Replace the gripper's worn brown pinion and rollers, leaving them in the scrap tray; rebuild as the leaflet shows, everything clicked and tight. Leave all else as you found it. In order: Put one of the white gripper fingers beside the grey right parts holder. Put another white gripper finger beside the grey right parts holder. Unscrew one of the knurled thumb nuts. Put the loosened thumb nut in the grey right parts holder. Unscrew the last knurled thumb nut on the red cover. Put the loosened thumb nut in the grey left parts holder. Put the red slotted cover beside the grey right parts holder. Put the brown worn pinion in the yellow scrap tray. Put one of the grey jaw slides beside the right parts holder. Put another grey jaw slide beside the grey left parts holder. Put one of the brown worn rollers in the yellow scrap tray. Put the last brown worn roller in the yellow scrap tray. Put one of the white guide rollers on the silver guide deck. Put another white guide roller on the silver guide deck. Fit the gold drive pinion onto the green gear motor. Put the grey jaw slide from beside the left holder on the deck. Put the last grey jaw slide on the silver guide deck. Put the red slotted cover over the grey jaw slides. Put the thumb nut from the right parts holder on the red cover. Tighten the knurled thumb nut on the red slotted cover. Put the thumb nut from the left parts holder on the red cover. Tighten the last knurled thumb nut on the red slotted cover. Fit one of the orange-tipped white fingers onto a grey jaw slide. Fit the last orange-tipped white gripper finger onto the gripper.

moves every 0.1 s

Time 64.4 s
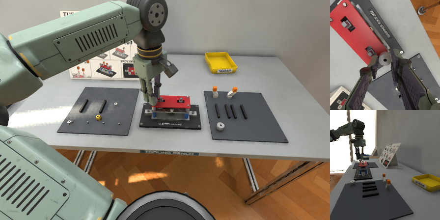C548 R490582347500600500436500423024e426535285

R500500501500442500500e500502502
R500500500500443500500e500501501
R500500500500442500500e500501501
R500500500500442500500e501498499
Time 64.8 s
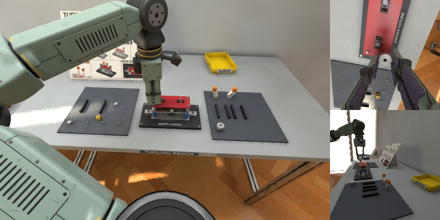C548 R489582347500600500525500403024e425536285

R500500500500443500500e500500500
R500500500500442500500e500499499
R500500500500442500500e500499500
R500499500500443500500e500500500
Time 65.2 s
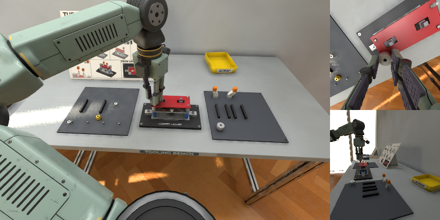C548 R489582347500600500588500453024e426535285

R500499500500443500500e500499499
R500499500500443500500e500500500
R500499500500442500500e499503501
R500499500500443500500e500500500
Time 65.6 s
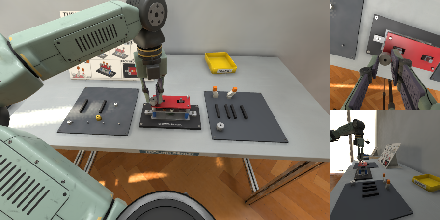C548 R489582347500600500597500523024e425536285

R500499500500442500500e500500500
R500499500500442500500e500498499
R500499500500442500500e500500500
R500499500500444500500e500500500
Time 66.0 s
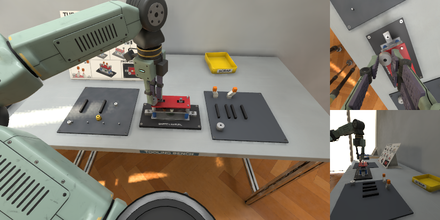C548 R490582347500600500539500592024e425535285

R500499500500443501500e501497499
R500499500500446501500
R500499500500466500500
R500499500500487500500
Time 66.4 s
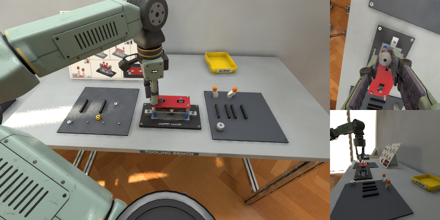C548 R490581347500600500471500596024e427532283

hold
hold
R500499500500506500510
R500499500500514500509
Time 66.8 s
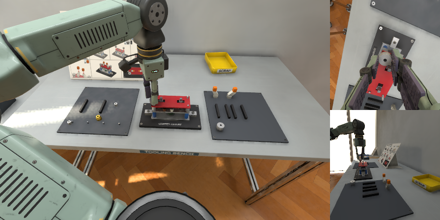C548 R490581347500600500469500595024e427532283

R500499500500533500500
R500501500500551500500e493526513
R500501500500559500500
R499501500500562500500
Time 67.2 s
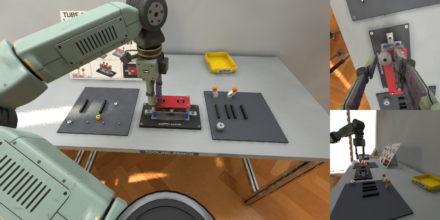C548 R490581347500600500534500594033e424541287

R500500500500562500500e499512507
R500501500500562501500e500501501
R500500500500561501500e501499501
R500500500500561500500e500498499
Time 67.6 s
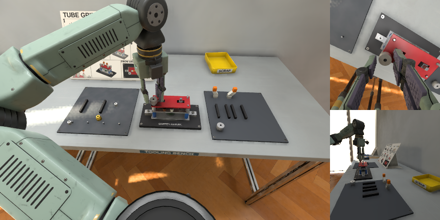C548 R489581347500600500595500532033e424544289

R500500501500562500500e500499499
R500500500500561500500e500502501
R500500500500561500500e500500500
R500500501500562500500e500499500
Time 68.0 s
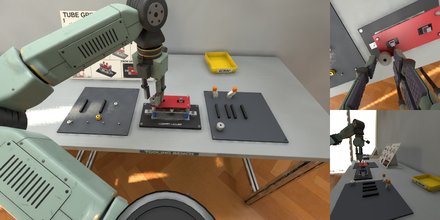C548 R490581347500600500584500446033e424544289

R500500500500562500500e501499500
R500500500500561500500e501499500
R500500500500562500500e500503502
R500500500500563500500e500501501
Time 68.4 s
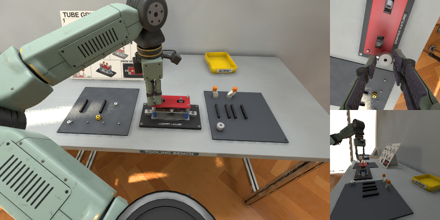C548 R489581347500600500510500400033e424544289

R501501500500561500500e501497499
R501500500500563500500e501498500
R500500500500561500500e501498500
R500500500500563500500e500503502
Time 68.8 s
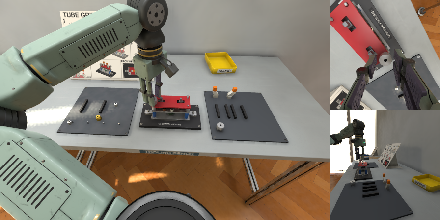C548 R490581347500600500437500422033e424544289

R500500499500562500500e500502501
R500500499500563500500e501497499
R500500500500562500500e500499500
R500500500500558500500
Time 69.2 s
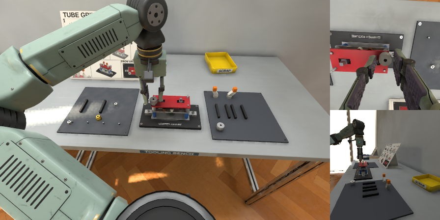C548 R490581347500600500400500501033e424544289

R500501500500537500500
R500501500
R500500500500502501500
hold
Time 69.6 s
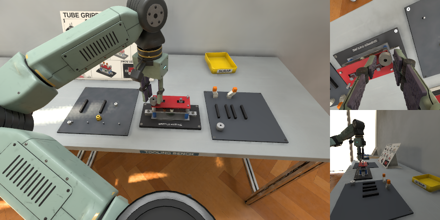C548 R490582347500600500410500544033e424548291

R500500500500499500486
R500500500500494500500
R500500500500486500500
R500500500500467500500
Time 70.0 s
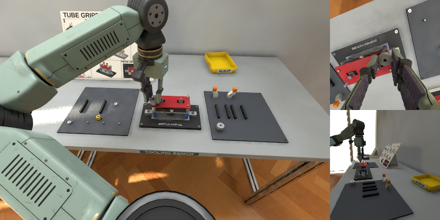C548 R490582347500600500408500539025e424547291

R500500500500449500500e503476487
R500500500500441500500
R500500500500439500493
R500500500500438500504e503486493
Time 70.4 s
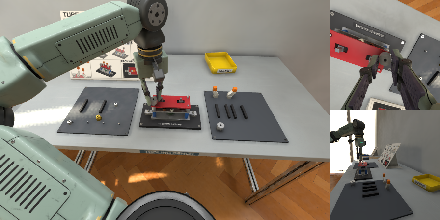C548 R490581347500600500409500458024e425536285

R500500500500437500500e500499500
R500500500500437500500e499504502
R500500500500439500500e501499500
R500500500500438500500e500499499
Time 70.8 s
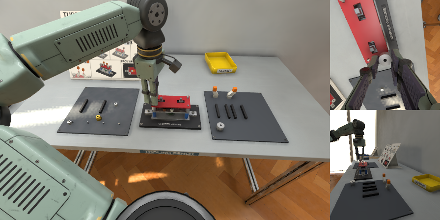C548 R490581347500600500476500403024e426535285

R500500500500437500500e500498499
R500500500500437500500e500499499
R500500500500438500500e499502500
R500500500500438500500e501498499
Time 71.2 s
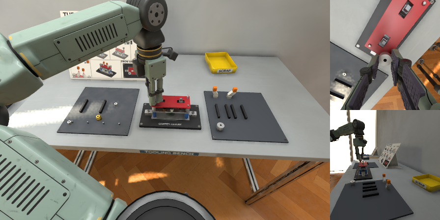C548 R489581347500600500561500421024e426535285

R500500500500438500500e501498499
R500500500500437500500e500501500
R500500500500438500500e500500500
R500500500500438501500e500499500
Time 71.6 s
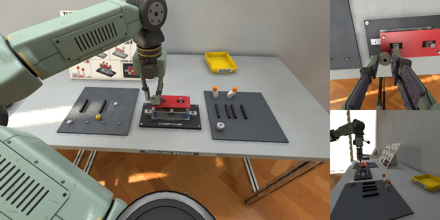C548 R489581347500600500599500488024e426535284

R500500500500438501500e499502502
R500500500500437500500e499503502
R500500500500439500500e501498499
R500500500500438500500e501498499
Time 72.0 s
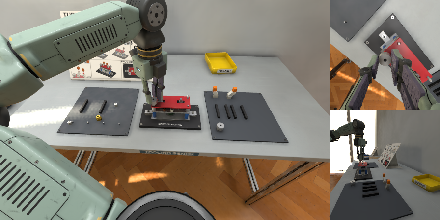C548 R490582347500600500564500577024e426535285

R500500500500437500500e501498499
R500500500500437501500e500498499
R500500500500442501500
R500500500500462500500
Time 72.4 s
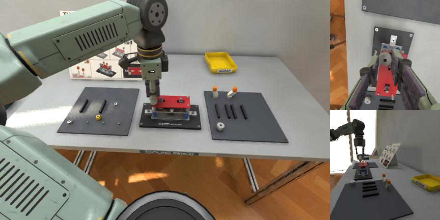C548 R490581347500600500481500598024e426533283

R500500500500486500500
hold
hold
hold
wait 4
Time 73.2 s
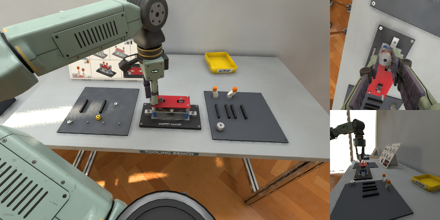C548 R490581347500600500469500595024e427531282

R500501500500506500510
R500501500500514500509e496510504
R500501500500533500500
R500500500500551500500
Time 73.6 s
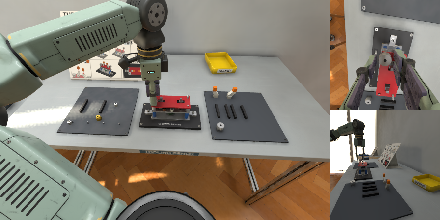C548 R490582347500600500502500600033e426535284

R500500500500560500500
R499500500500561500500
R500500500500563500500e498515508
R500501500500562500500e500503502
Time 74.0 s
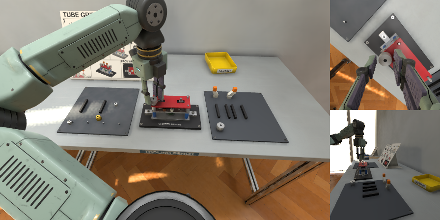C548 R490582347500600500572500570033e424544289

R500500500500562501500e501499501
R500500500500562500500e501497499
R500500501500561500500e500499500
R499500501500561500500e500502501
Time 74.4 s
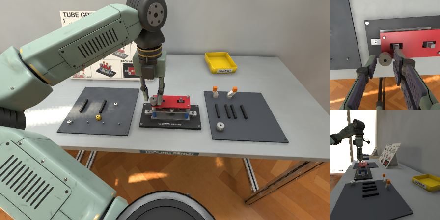C548 R489582347500600500597500477033e424544289

R500500500500563500500e500500500
R500501500500562500500e500499499
R501500500500563500500e500499500
R500500500500561500500e500500500
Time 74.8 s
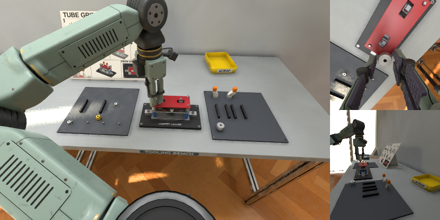C548 R490582347500600500542500409033e424544289

R500500501500562500500e500503502
R500500500500562500500e500500500
R501500500500561500500e501497499
R501500500500562500500e500499500
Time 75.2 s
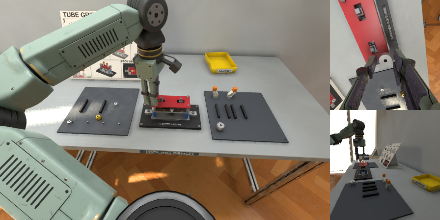C548 R490582347500600500456500410033e424543289

R500500500500561500500e500500500
R500500500500562500500e500503502
R500501499500562500500e500501500
R500500499500562500500e501496498
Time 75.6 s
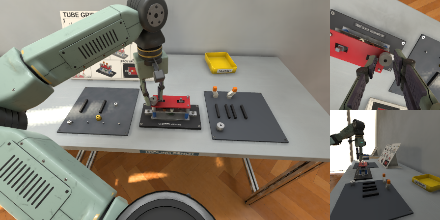C548 R490582347500600500402500478033e424544289

R500500500500563500500e500500500
R500500500500558500500
R500501500500538500500
hold
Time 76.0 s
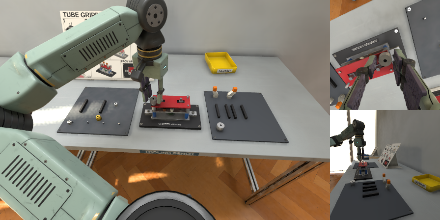C548 R490582347500600500410500543033e424547291

R500500500500502501500
hold
R500500500500499500486
R500500500500494500500
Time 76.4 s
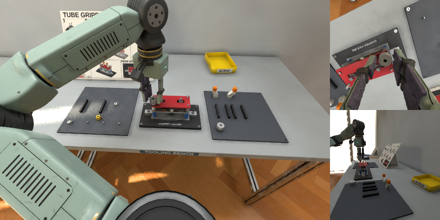C548 R490582347500600500410500543032e424547291

R500500500500486500500
R500500500500467500500e502482491
R500500500500450500500
R500500500500440500500
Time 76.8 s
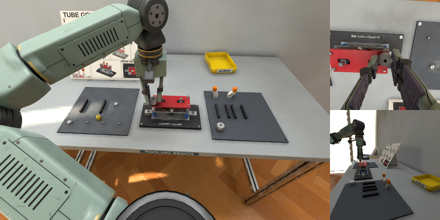C548 R490582347500600500401500490024e424541288

R500499500500438500493
R500499500500439500504e503486493
R500499500500439500500e500500500
R500499500500439500500e499504502
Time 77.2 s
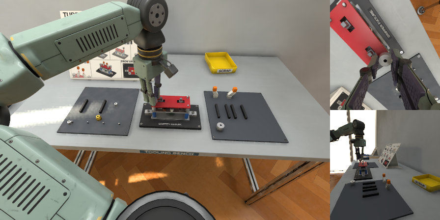C548 R490582347500600500445500416024e426535285

R500499500500437500500e500499499
R500499500500438500500e500498499
R500499500500437500500e500498499
R500499500500437500500e500499499
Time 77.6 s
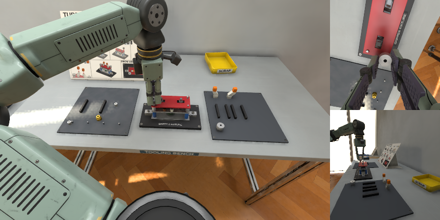C548 R490582347500600500532500405024e426535285

R500499500500438500500e500502501
R500499500500438500500e499503501
R500499500500439500500e500499499
R500499500500438500500e500498499
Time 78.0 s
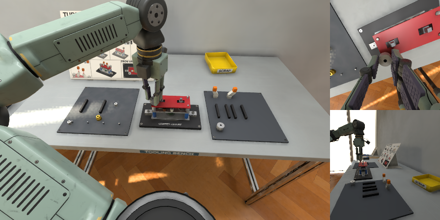C548 R489582347500600500590500456024e426535285

R500499500500439501500e501498500
R500499500500437501500e501497499
R500499500500437500500e500501500
R500499500501438500500e499502500
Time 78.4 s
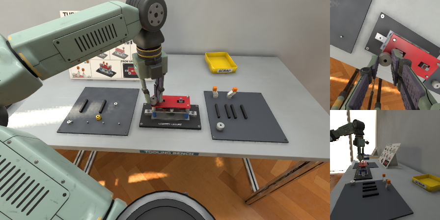C548 R489582347500600500591500542024e425535284

R500499500500438501500e500499500
R500499500500438501500e500501501
R500499500500439500500e501498499
R500499500500438500500e501496498
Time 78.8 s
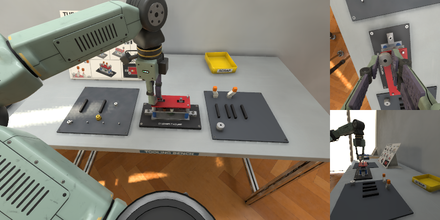C548 R490582346500600500513500599024e426535284

R500499500500442500500
R500499500500463500500e504488495
R500499500500484501500
hold
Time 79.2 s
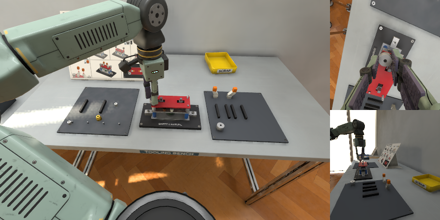C548 R490582347500600500469500595024e427532283

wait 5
R500498500
hold
hold
R500498500500506500510
R500498500500515500509
R500499500500533500500
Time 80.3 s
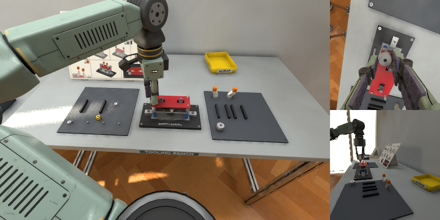C548 R490581347500600500474500597027e426532283

R499501500500551500500e493527513
R500501500500559500500
R500501500500562500500
R500500500500562500500e499512507
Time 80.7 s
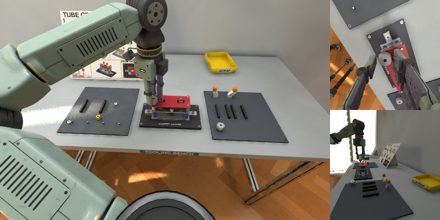C548 R490581347500600500555500584033e424543289

R499500500500562500500e501500501
R499500500500563501500e501498500
R500500500500562500500e501498500
R500500500500562500500e500500500
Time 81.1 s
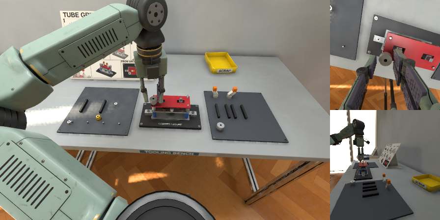C548 R489581347500600500600500510033e424544289

R500500500500562500500e500501501
R500500500500562500500e500500500
R501500501500562500500e501498500
R500500501500562500500e501498500
